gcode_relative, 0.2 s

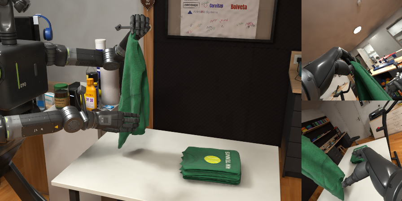R 541 -70 1063, 1 94 -35, 100 1 6, 96, tips 15 -12 123, 21 106 124, 4 106 125, -13 107 122, -28 104 102. L 525 110 1351, 27 -84 -47, -15 45 -88, 0, tips 15 -46 122, 24 -58 126, 4 -55 125, -12 -50 122, -27 -51 109. Base. Camera 1019 -1165 1531, -30 90 -32, 95 32 0

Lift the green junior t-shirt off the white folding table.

T1 G91 G1 X0.8 Y3.9 Z13.0 A4.9 B1.7 C0.1 S96.0
